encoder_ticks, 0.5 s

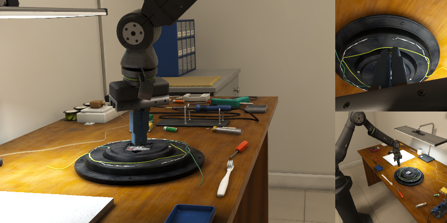R joints -40 45 84 -11 44 51, 494 365 93, 18 -2 -98, 5 100 -1, 5. Camera -368 753 326, 87 -46 -19, -48 -88 -5
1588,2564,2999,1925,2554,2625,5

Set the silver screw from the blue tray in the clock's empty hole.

1614,2640,2898,1875,2606,2836,0
